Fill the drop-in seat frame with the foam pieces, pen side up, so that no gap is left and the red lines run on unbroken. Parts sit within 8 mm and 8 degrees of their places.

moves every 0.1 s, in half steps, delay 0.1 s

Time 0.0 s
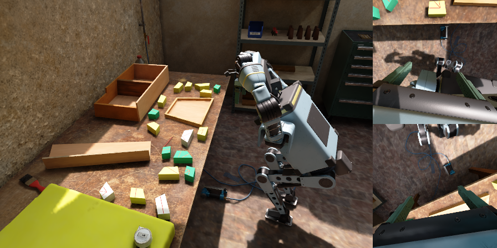C534 R591700647501600500451500413110e636681698 L573673564500600500548500588110e591653498

hold
R500498500 L500498500
R502490499e501490498 L502490499e506488498
R502480499e503480497 L502480499e512476499
R501470498e507470496 L504470499e514466498
R502464499e507464494 L501464498e512458497
R502456499501500502500e509456493 L501458498501500502500e513450496
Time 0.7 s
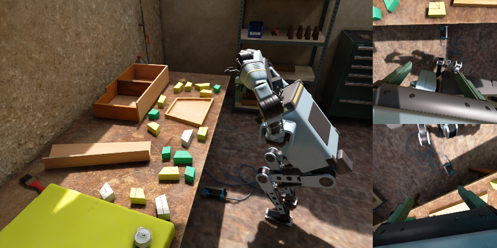C534 R591696647501600500451500413110e637677697 L573669564500600500548500588110e593649498

R502450499e508452492 L502450499e515448500
R500446500e507452488 L502446499e512448505
R498452501e506456490 L500454500e509450504
R500458500e507458494 L498460501e510452499
R500460500e509458493 L500462500e508452500
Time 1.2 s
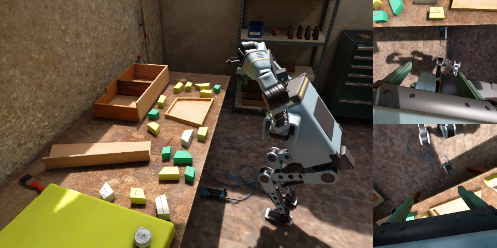C534 R592683647500600500451500413110e639664695 L574656563499600500548500588110e597635498

R500460500e509456493 L500458500e508454500
R500460500e506458492 L500458500e506454500
R500460500e507458494 L498460501e506454500
R500458500e506458492 L500458500e506454500
R498460501e507458494 L500460500e504456501
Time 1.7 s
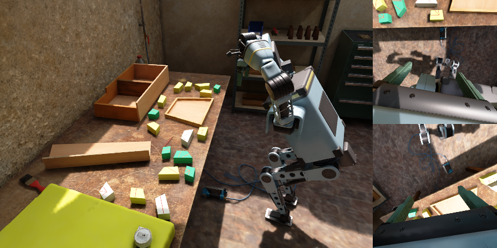C534 R592672647500600500451500413110e641653693 L574645563499600500548500588110e599623498

R498458501e506458492 L500458500e502458501
R500460500e506458492 L498460501e501460502
R500462500e505460495 L500462500e500462500
R500460500e504460493 L500460500e500462500
R500460500e504460493 L498460501e498462501
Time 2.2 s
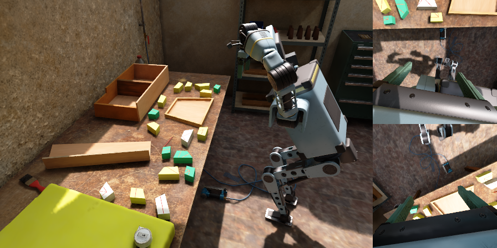C534 R592662647500600500451500413110e643642691 L573635563499600500548500588110e599611498

R500460500e504458493 L498460501e499462502
R498462501e505460495 L500462500e498462501
R498460501e505460495 L500460500e498462501
R500456500e504458493 L500458500e497462503
R500458500e505458495 L501458502e499462502
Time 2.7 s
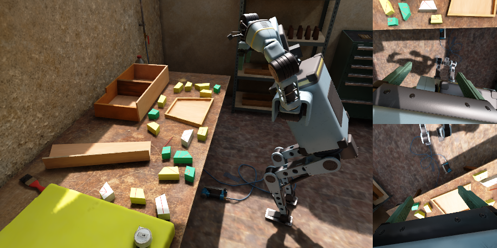C534 R591650647500600500451500413110e644631690 L573623563499600500548500588110e599601498

R500460500e505458495 L498460501e499462502
R500460500e505458495 L498460501e498462501
R500458500e505458495 L500458500e497462503
R498458501e504458493 L500458500e497462503
R498462501e503460495 L500462500e496462501
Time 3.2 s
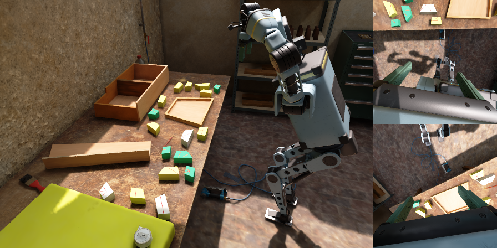C534 R591640647500600500451500413110e646619688 L573613564499600500548500588110e598591499

R498468501e504462499 L498468501e498462499
R500476500e504468501 L498476501e497466497
R501486502499500498500e502482499 L498486501499500498500e498480499
R499496502 L498494501e497492503
hold
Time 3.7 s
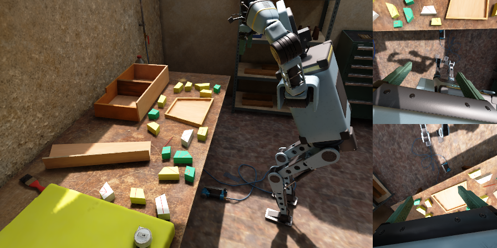C534 R591631647500600500451500413110e646611688 L573604564500600500548500588110e598582498

L500498500
hold
hold
hold
L498500501
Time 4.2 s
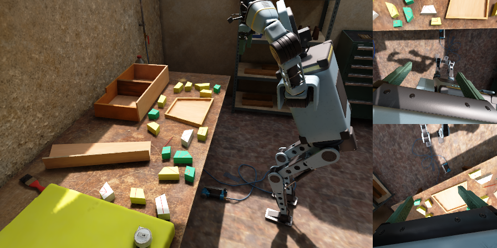C534 R591631647501600500451500413110e646611688 L573604564500600500548500588110e597582499

L496504501502500499500
L492508502505500496500
L488512503509500495500
L483516505510500493500
L477522506512500492500e489512489
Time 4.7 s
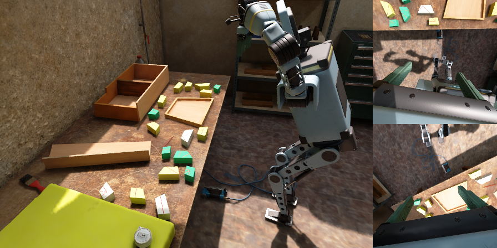C534 R591631647501600500451500413110e646611688 L571606564502600504548496587110e596584497

L474528509516500491500e487514485
L472532510520500490500e481520478
L465536510522500488500e477526475
L461540509525498487500e474530474
L460546511527496486500e473536470
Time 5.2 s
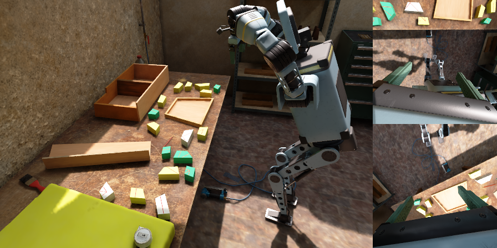C534 R591631647501600500451500413110e646611688 L563615567512597521547475585110e591589493

L458550512529494486500e474540468
L453552511531492485500e474544468
L449556512535490484500e474548466
L447562511536486486500e475554461
L444568507536482486500e478558458
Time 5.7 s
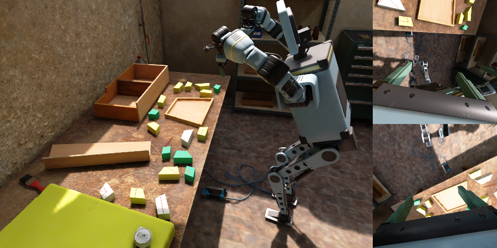C534 R591631647501600500451500413110e646611688 L550629570523584550535445576110e584600485

L442574500537478485500e482564457
L440582492537474485500e489570451
L437586476532468487500e496574447
L444582455522466490500e509570443
L463572440512470492500e523566442
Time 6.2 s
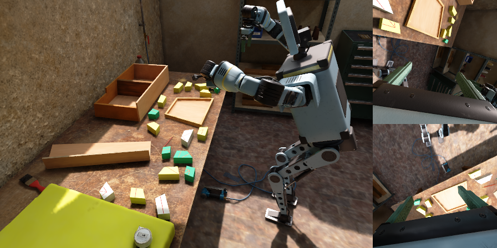C534 R591631647501600500451500413110e646611688 L534650568517561578509420560110e580617472

L481556439505476495500e529554448
L491544444499482496500e529548457
L498542455497486497500e525548464
L502546464499490496500e521552469
L508548475500492494500e513554478
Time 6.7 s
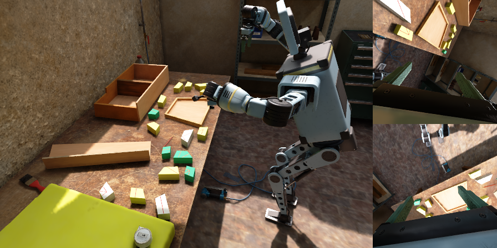C534 R591631647501600500451500413110e646611688 L530664553504557582495418557110e586633460

L511550489500494494500e508558483
L513550503500496494500e505558488
L516548514501500496500e495562497
L520546526501504496500
L523540539501506498500e484560511
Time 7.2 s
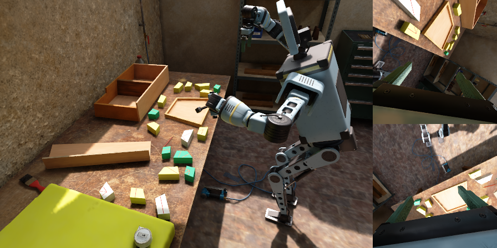C534 R591631647501600500451500413110e646611688 L533677553504556583489418556110e588649456

L527542546499506498500e481550516
L525530553499508498500e477548521
L521528554499508496500e469550531
L510524551496506493500e465544537
L495524543490502488500e458534545
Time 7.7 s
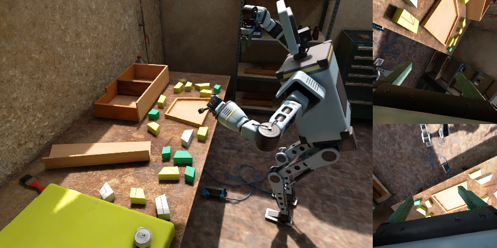C534 R591631647501600500451500413110e646611688 L539687566512556582490419557110e582664461

L481522534485498483500e458532549
L471518529480494481500e457526554
L468516528478492479500e454514558
L470514527474492482500e456504558
L470510527473492485500e456496560
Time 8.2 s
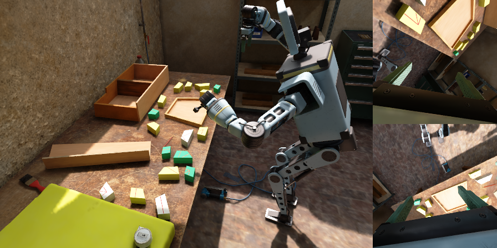C534 R591631647501600500451500413110e646611688 L533692575519567572475432569110e570671474

L472506526471492485500e459490561
L475500530470490488500e460484565
L482498532471490492500e464480564
L487498535469492494500e466476565
L492498538468494496500e469470567
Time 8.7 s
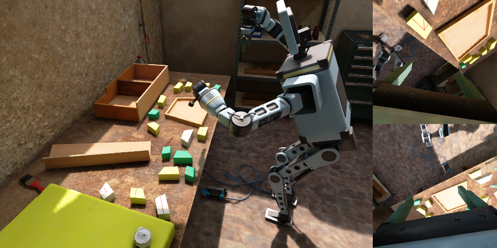C534 R591631647501600500451500413110e646611688 L527693583523581554462457582110e559668491

L495498541469494500500e473468568
L497494540472494504500e478466564
L498492536472494506500e482464563
L498490532471492508500e486462560
L498486530474492509500e488462561
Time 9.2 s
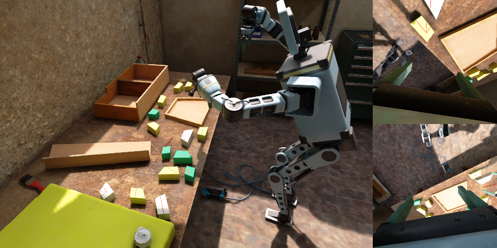C534 R591631647501600500451500413110e646611688 L526692593519593530458480588110e553660509

L496486524476492511500e493464550
L493482521478492512500e495464549
L494484516480494512500e499466540
L496482514482494511500e500468537
L495484512484494511500e502474531
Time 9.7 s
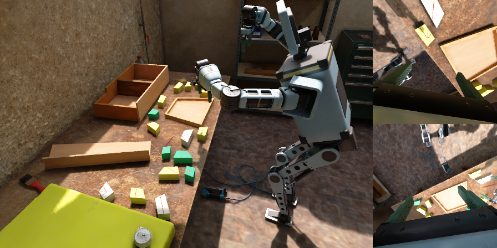C534 R591631647501600500451500413110e646611688 L524688599508599511453494588110e551650523

L494484510488494510500e502478529
L495488505491494507500e502482520
L497490505493496506500
L498494501495498504500
L499494502497498503500
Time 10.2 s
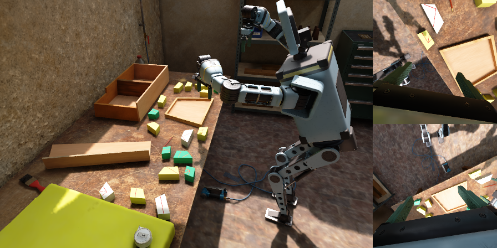C534 R591631647501600500451500413110e646611688 L523684601501600501449499586110e551644530

hold
hold
hold
R499500502500506500500
R498500509500516500500e513486501
R496500524500538500500e524478504
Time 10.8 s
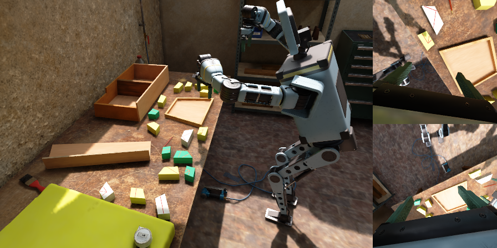C534 R591631647501600500451500413110e646611688 L523684601500600500448500585110e551644531

R496500538500560500500e525482508
R495500549500578500500e524490512
R493500556500590500500e522492511 L500500500
R492500560500594500500e519492509
R491500558500594500500e517494508
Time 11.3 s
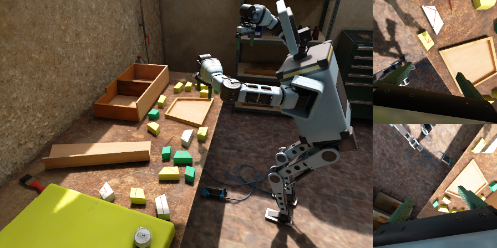C534 R590631658501600500410501456110e652607690 L523684601500600500448500585110e551644531

R491500558500594500500e516492506
R492502560502596499500
R491508558502596499500
R491514558500596500500
R492528560500596500500
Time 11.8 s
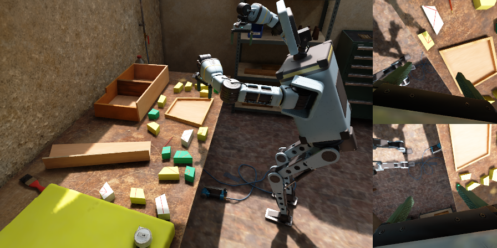C534 R587632674502600500409501542110e656605691 L523684601500600500448500585110e551644531

R492544560502596499500
R491564558502594499500e514516521
R491578558500594500500e514526527
R493590558500596500500e511536532
R493600558500596500500
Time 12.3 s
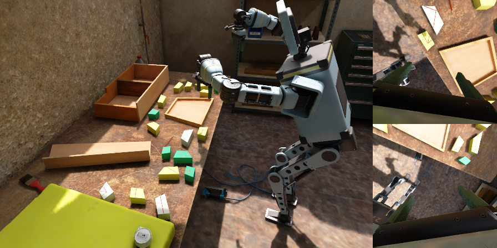C534 R585645690502600500475501597110e659610697 L523684601500600500448500585110e551644531

R491604558502594499500
R491604558502594499500
R491602558502596499500
R491602558500596500500e496536514
R491600558500596500500e490534509
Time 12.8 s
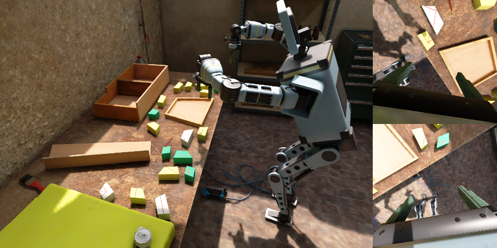C534 R584670704502600500552499585110e660621703 L523684601500600500448500585110e551644530

R493594558502596499500
R493584558502596499500
R491570558502594501500
R492552552502584501500
R493534543502570499500
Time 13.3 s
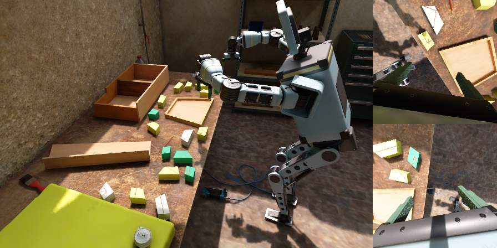C534 R582697721502600499600498504110e656631705 L523684601500600500448500585110e551644530

R495518528500546500500
R498508515500526500500
R500502506
hold
hold
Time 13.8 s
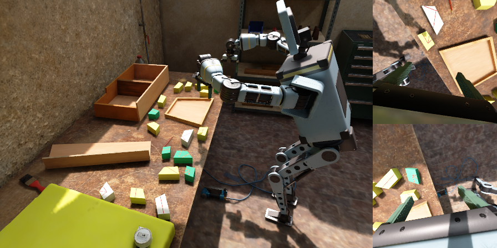C534 R581702728502600500594498466110e653635704 L523684601500600500448500585110e551644531

hold
R498500492500502500463
R494500479500504500500
R487500447500508500500
R481500418500512500500
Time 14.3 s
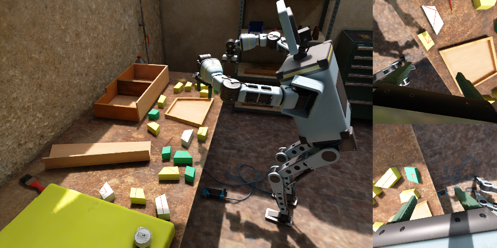C534 R581702726502600500594498465093e653635704 L523684601500600500448500585110e551644531

R474504393500516500500e483474482
R471516379500518500500
R470544376500518500500
R471574375500520500500
R470594376500520500500
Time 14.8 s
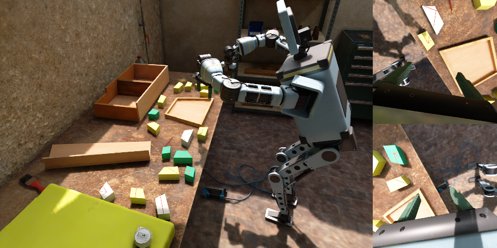C534 R573709695501600500587499450073e648630699 L523684601500600500448500585110e551644531

R470602376500520500500
R473600387500518500500
R478588405501514502500
R485560438501510502500
R493532467
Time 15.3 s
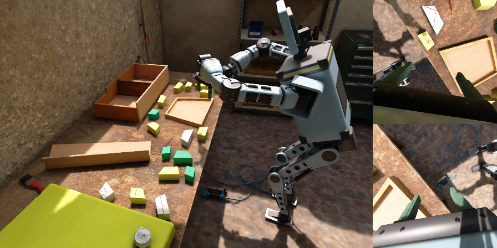C534 R566734665501600501578500438073e632641687 L523684601500600500448500585110e551644531

R497512488
hold
hold
hold
B500501501
B500505506
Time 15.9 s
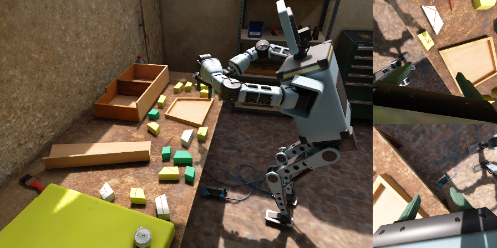C534 R565736663501600501577500437073e629643684 L523684601500600500448500585110e551644531

B501510513
B501515519
B501520525
B501525531
B501529535
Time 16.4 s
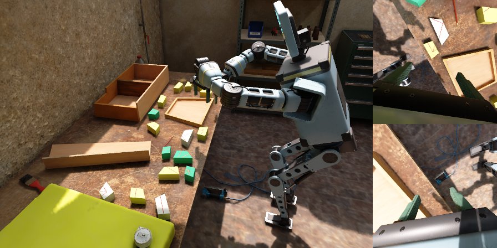C534 R556736649501600501581500442073e620643676 L518684585500600500442500582110e551644519

B501532539
B501534542
B501536545
B500537546
B500537546
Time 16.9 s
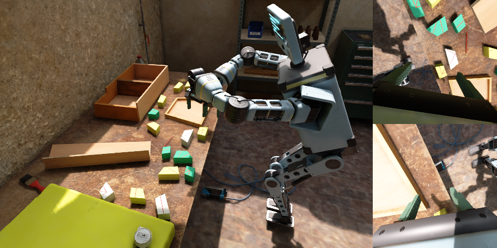C534 R537736613501600501589500455073e597643651 L509684543500600500430500572110e552644485

B501537546
B501535544
B501533541
B501530537
B501526533
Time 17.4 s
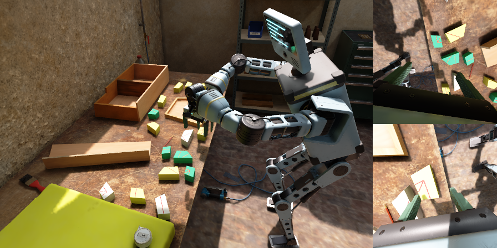C534 R523736572501600501595500470073e576643619 L507684499500600500420500560110e559644447

B501522528
B501518523
B500513516
B500508509
B501503505
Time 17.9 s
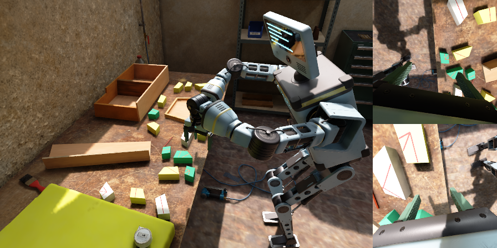C534 R519736550500600501598500479073e566643599 L509684475500600500415500552110e566644426

B508503509
B518508519
B530514531
B540519542
B548524552
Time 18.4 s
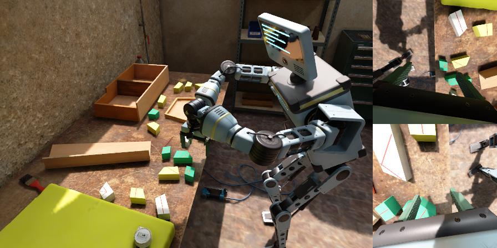C534 R511736540500600501599500484073e555643590 L506683465499600500412500548110e565644418

B553527559
B556529562
B558530564
B557530563
B554528560
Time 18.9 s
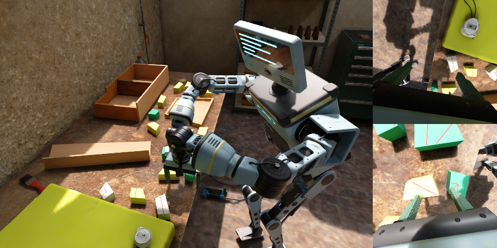C534 R479736485500600501600500508073e514643550 L492684412500600500403500525110e561644384

B548524554
B541520546
B532516535
B522511524
B510505512
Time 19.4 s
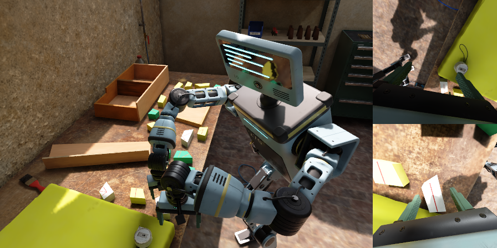C534 R466736445500600501597500524073e487643509 L490684374500600500400500509110e564644355

hold
hold
hold
hold
hold
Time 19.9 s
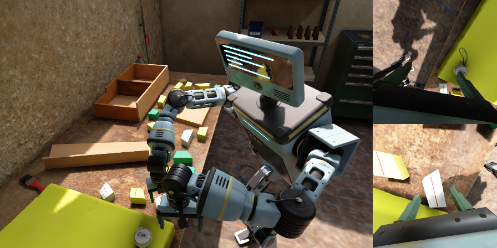C534 R465736441500600501596500526073e485643505 L491684370500600500400500507110e565644352

hold
hold
R500514492
R500530485500502500500
R500538485
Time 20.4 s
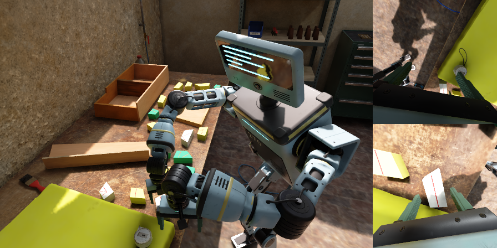C534 R465738439500600501597500526073e485644504 L491684370500600500400500507110e565644352

R500536492
R499530496
R500522500
R500514500
hold
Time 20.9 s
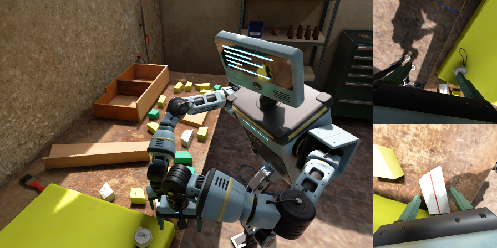C534 R465746438500600501597500525073e486650500 L491684370500600500400500507110e565644352

hold
R500500500499500498474
hold
hold
hold
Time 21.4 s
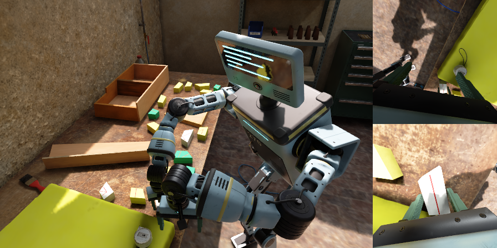C534 R465747438501600501597499526053e485651500 L491684370500600500400500507110e565644352

hold
hold
hold
hold
R502482506
R502462514500496500500
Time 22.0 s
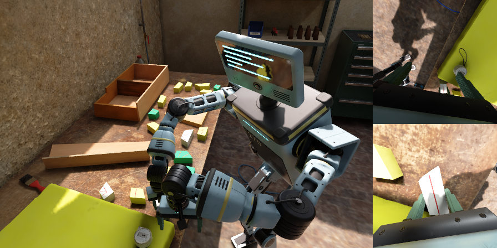C534 R465747438501600501597499526048e485651500 L491684370500600500400500507110e565644352

R502434537500488500500
R506418565500478500500
R510430595500470500500
R516456618500464500500
R518480632500458500500e494480637
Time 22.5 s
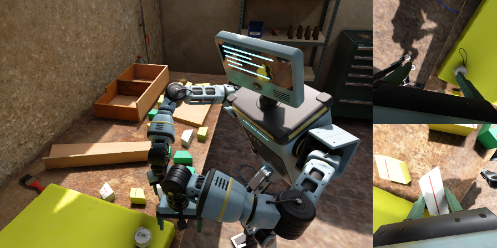C534 R466731451500600501592500539047e483637516 L491684370500600500400500507110e565644352

R519496636502456499500e500516648
R520502638502456499500e511534653
R519500636500458500500e527534650
R523502635501458498500e542536644
R525502634502456499500e557534638
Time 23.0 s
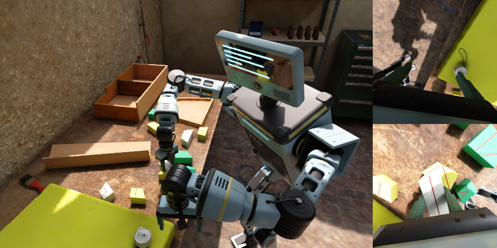C534 R471728483500600500572500569047e485640555 L491684370500600500400500507110e565643352

R525500634500456500500e572532632
R525498634500458500500e590538629
R529502635502458499500
R531502633502458499500
R530502631502456499500
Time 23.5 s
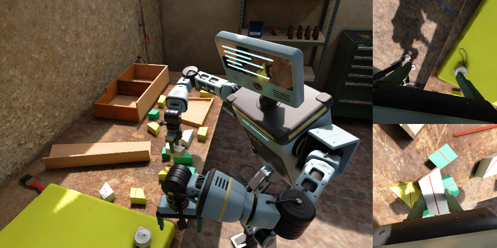C534 R479728523500600500536500593047e506650591 L491684370500600500400500507110e565644352

R533502632502456499500
R535502632500456500500
R536502631500456500500e641544546
R536500631502458499500e633538529
R536502631502458499500e625528517
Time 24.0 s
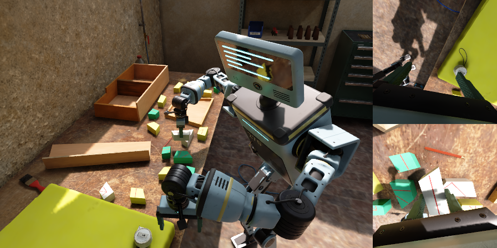C534 R488728558500600500497500600047e543661611 L491684370500600500400500507110e565644352

R538502630502456499500e612510508
R540500630500456500500e602502501
R542500629500456500500e590498496
R542500629502456499500e579498493
R544500629502456501500e562492491
